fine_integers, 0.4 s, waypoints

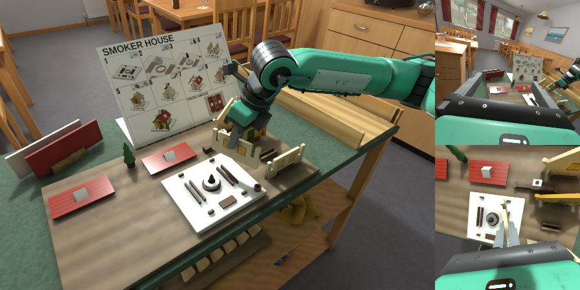R 551 -268 126, 28 15 -95, 9 -99 -13, 7. L 513 218 318, 82 -57 -7, -57 -82 8, 110. Base. Camera 254 121 525, 51 -57 -64, -75 -67 -1
55091,-26797,12604,-29688,-1009,-4403,699,51314,21821,31774,19420,-5297,17630,11000,0,0,0

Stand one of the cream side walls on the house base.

55390,-24987,10030,-29758,3099,-4447,0,51311,21816,31774,19409,-5304,17641,11000,3,5,-2
